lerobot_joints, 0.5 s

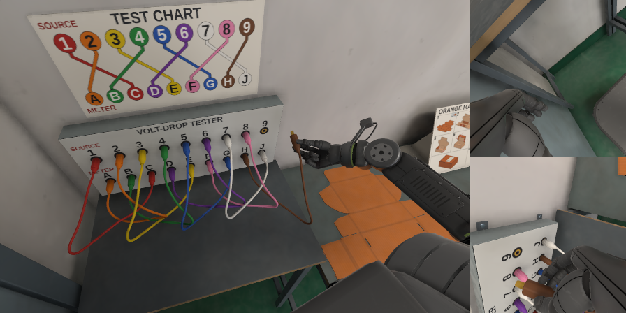R joints -35 54 31 111 102 -41 106, 451 -392 1142, 70 70 12, 34 -18 -92, 13, tips 13 28 104, 20 53 105, 5 54 105, -8 36 47, -18 35 43. L joints -52 5 0 115 0 -46 0, 123 222 793, -34 7 -94, -94 4 34, 81, tips 13 10 103, 18 -89 104, 3 -90 105, -11 -90 102, -24 -88 86. Torso joints 903. Base. Head -26 47. Camera 122 -37 1574, 61 -30 -73, -43 -90 0
{"right_j1.pos": -34.6, "right_j2.pos": 54.0, "right_j3.pos": 30.6, "right_j4.pos": 111.3, "right_j5.pos": 102.1, "right_j6.pos": -41.1, "right_j7.pos": 106.4, "right_grip.pos": 16, "right_thumb_x.pos": 12.8, "right_thumb_y.pos": 27.6, "right_thumb_z.pos": 103.9, "right_index_x.pos": 19.9, "right_index_y.pos": 53.0, "right_index_z.pos": 105.2, "right_middle_x.pos": 5.2, "right_middle_y.pos": 53.9, "right_middle_z.pos": 105.2, "right_ring_x.pos": -8.2, "right_ring_y.pos": 35.9, "right_ring_z.pos": 47.1, "right_little_x.pos": -18.3, "right_little_y.pos": 34.6, "right_little_z.pos": 43.2, "left_j1.pos": -51.9, "left_j2.pos": 4.8, "left_j3.pos": -0.1, "left_j4.pos": 114.6, "left_j5.pos": 0.1, "left_j6.pos": -45.6, "left_j7.pos": 0.4, "left_grip.pos": 100, "left_thumb_x.pos": 12.8, "left_thumb_y.pos": 10.4, "left_thumb_z.pos": 103.3, "left_index_x.pos": 17.7, "left_index_y.pos": -89.2, "left_index_z.pos": 104.2, "left_middle_x.pos": 3.4, "left_middle_y.pos": -89.6, "left_middle_z.pos": 105.3, "left_ring_x.pos": -10.5, "left_ring_y.pos": -90.1, "left_ring_z.pos": 102.1, "left_little_x.pos": -23.7, "left_little_y.pos": -88.0, "left_little_z.pos": 85.7, "t1.pos": 903.4, "forward.pos": 0.0, "left.pos": 0.0, "turn_left.pos": 0.0, "pan.pos": -25.7, "tilt.pos": 47.0}

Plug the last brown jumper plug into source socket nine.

{"right_j1.pos": -0.7, "right_j2.pos": 61.5, "right_j3.pos": -5.0, "right_j4.pos": 90.8, "right_j5.pos": 109.0, "right_j6.pos": -49.9, "right_j7.pos": 122.9, "right_grip.pos": 0, "right_thumb_x.pos": 16.3, "right_thumb_y.pos": 50.3, "right_thumb_z.pos": 94.8, "right_index_x.pos": 18.0, "right_index_y.pos": 41.0, "right_index_z.pos": 101.1, "right_middle_x.pos": 4.8, "right_middle_y.pos": 41.7, "right_middle_z.pos": 99.7, "right_ring_x.pos": -8.3, "right_ring_y.pos": 35.1, "right_ring_z.pos": 47.6, "right_little_x.pos": -18.0, "right_little_y.pos": 34.6, "right_little_z.pos": 43.2, "left_j1.pos": -51.9, "left_j2.pos": 4.8, "left_j3.pos": 0.0, "left_j4.pos": 114.5, "left_j5.pos": 0.2, "left_j6.pos": -45.6, "left_j7.pos": 0.4, "left_grip.pos": 100, "left_thumb_x.pos": 12.8, "left_thumb_y.pos": 10.4, "left_thumb_z.pos": 103.3, "left_index_x.pos": 17.8, "left_index_y.pos": -89.2, "left_index_z.pos": 104.2, "left_middle_x.pos": 3.4, "left_middle_y.pos": -89.6, "left_middle_z.pos": 105.3, "left_ring_x.pos": -10.6, "left_ring_y.pos": -90.1, "left_ring_z.pos": 102.1, "left_little_x.pos": -23.7, "left_little_y.pos": -88.0, "left_little_z.pos": 85.7, "t1.pos": 903.5, "forward.pos": 0.2, "left.pos": 0.0, "turn_left.pos": 0.0, "pan.pos": -25.7, "tilt.pos": 47.0}
